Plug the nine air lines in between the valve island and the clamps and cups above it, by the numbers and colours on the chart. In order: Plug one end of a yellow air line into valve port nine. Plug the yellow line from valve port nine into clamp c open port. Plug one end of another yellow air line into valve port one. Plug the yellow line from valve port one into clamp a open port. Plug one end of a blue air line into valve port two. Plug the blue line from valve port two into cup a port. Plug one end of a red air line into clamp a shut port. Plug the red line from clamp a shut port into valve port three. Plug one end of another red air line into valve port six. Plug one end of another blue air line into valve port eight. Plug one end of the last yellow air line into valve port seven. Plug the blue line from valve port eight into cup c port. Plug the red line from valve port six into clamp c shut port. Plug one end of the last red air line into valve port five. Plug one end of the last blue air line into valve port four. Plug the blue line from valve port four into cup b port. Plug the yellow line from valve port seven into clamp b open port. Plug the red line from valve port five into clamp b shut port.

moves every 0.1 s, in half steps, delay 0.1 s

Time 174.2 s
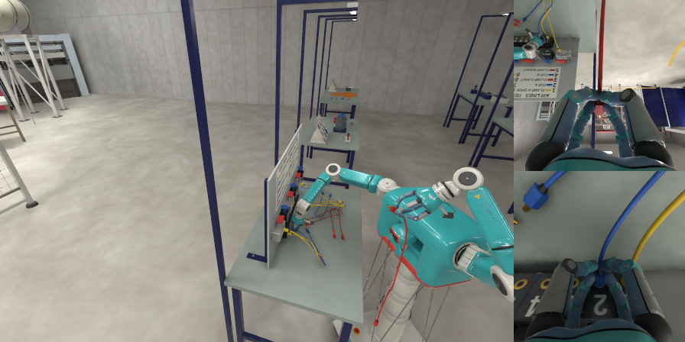C529 R559793571480598507411485457020t500486622i513500622m500519622r482500622e620701602 L622640422435573521528548417011t500508620i509500622m500483623r484500623e677652363

Rt500492501i512500501m500507501r491500501
Rt500498499i504500500m500503500r497500500
Rt500501500i499500500
Rt500501500i498500500m500499500r502500500
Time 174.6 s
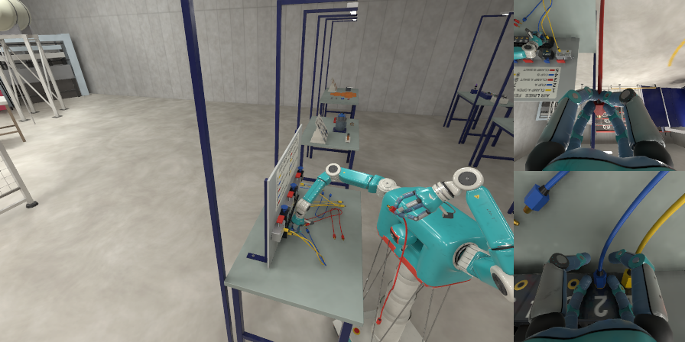C529 R559793571480598507411485457037t500475623i526500623m500526623r474500623e620701602 L622640422435573521528548417011t500508620i509500622m500483623r484500623e677652363

hold
R503494499t500497500i503500500m500503500r497500500
R506488496
R515480497500502500500t500497500
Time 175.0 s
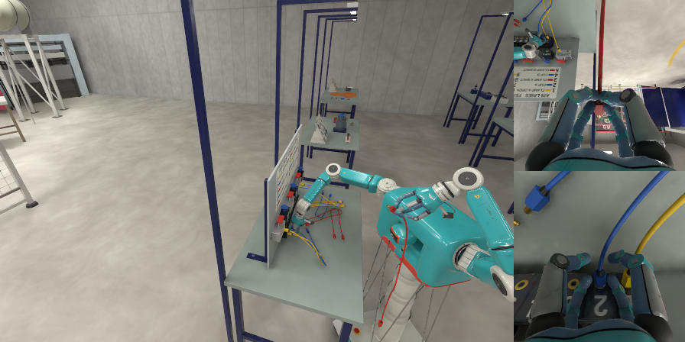C529 R559793571480598507411485457039t500474623i526500623m500526623r474500623e620701602 L622640422435573521528548417011t500508620i509500622m500483623r484500623e677652363

R528470499500508500500i502500500
R540466500500518500500
R551476510499536502500
R560496520499554502500
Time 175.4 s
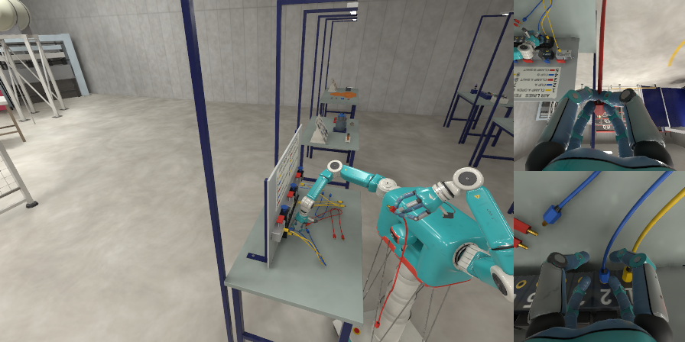C529 R567787571481598510406484471043t500472623i528500623m500528623r472500623e624697607 L622640422435573521528548417011t500508620i509500622m500483623r484500623e677652363

R564518528500568500500e513498514
R561534529502574501500
R555542528501576503500
R548546525502570501500
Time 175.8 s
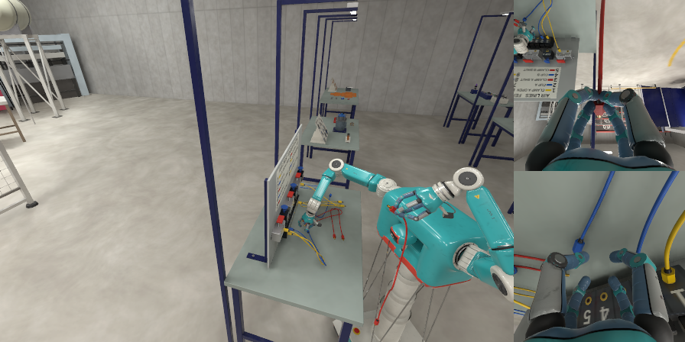C529 R579792577486597519403484515043t500472623i528500623m500528623r471500623e627697609 L622640422435573521528548417011t500508620i509500622m500483623r484500623e677652363

R535536516500552500500
R520524508500532500500
R509510505500514500500
hold
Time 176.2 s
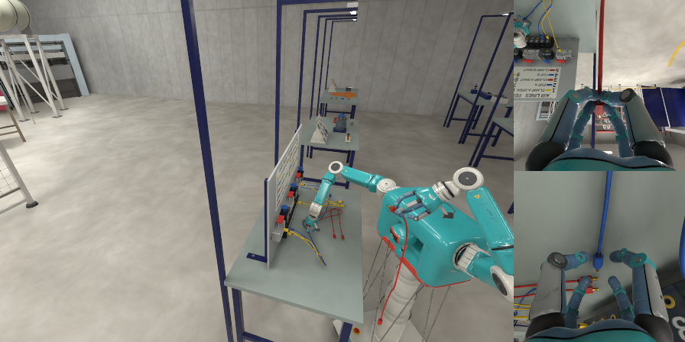C529 R586799580493597523413483546043t500472623i528500623m500528623r471500623e627701610 L622640422435573521528548417011t500508620i509500622m500483623r484500623e677652363

hold
hold
R501508503500504500500t500502499i497500499m500498499r503500499
R499520506500508500500t500509497i487500496m500488496r513500496
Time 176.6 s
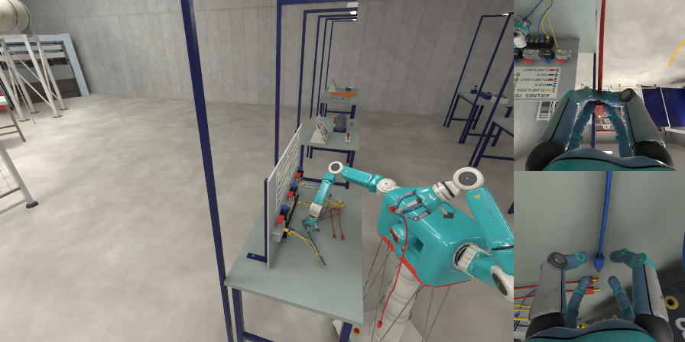C529 R586800580494597523413483547043t500472623i528500623m500528623r472500623e627702610 L622640422435573521528548417011t500508620i509500622m500483623r484500623e677652363

R499530506500508500500t500503499i495500499m500496499r504500499
R500532504t500510497i486500495m500486495r514500495
R500526500t500497502i505500502m500504502r495500502
R502518501
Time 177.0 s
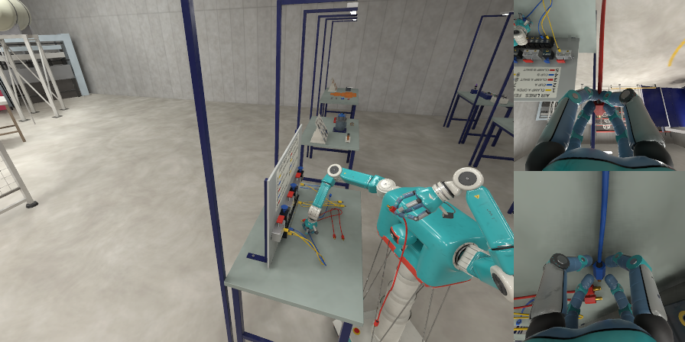C529 R585806581495597523415483551026t500480621i518500620m500519620r482500620e626706608 L622640422435573521528548417011t500508620i509500622m500483623r484500623e677652363

R502508501
Rt500494502
Rt500493503i505500502
Rt500492503i506500502
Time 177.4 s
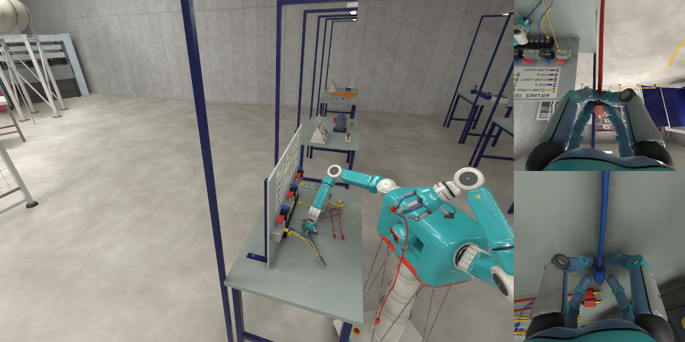C529 R585807581495597523416483551033t500479621i522500622m500525623r474500623e625707608 L623640422435573521528548417011t500508620i509500622m500483623r484500623e677652363

Rt500491503
R502502496t500491503i507500502
R504498493t500497503i501500502m500498501r503500501
R504502493t500501501i498500501m500496500r504500500
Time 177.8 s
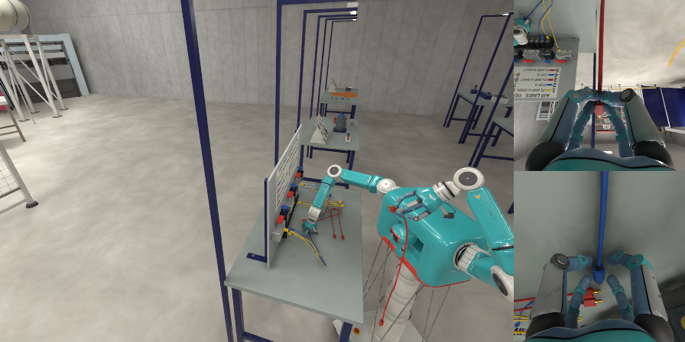C529 R585807581495597523416483551035t500477622i524500623m500525623r474500623e625707608 L623640422435573521528548417011t500508620i509500622m500483623r484500623e677652363

R503508495t500503501i496500500r505500500
R503510499t500504500i495500500m500495500r506500500
Rt500503501i496500500m500495500r505500500
Rt500503501i497500501r505500500
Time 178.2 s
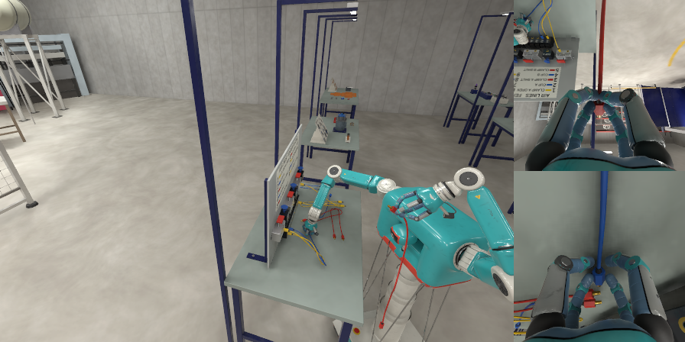C529 R585807580494597523416483551025t500482622i519500622m500521623r479500623e625707607 L623640422435573521528548417011t500508620i509500622m500483623r484500623e677652363

Rt500502501i497500501m500495500r501500500
Rt500503501i497500501m500499500
Rt500503501i496500501
Rt500503501i496500501
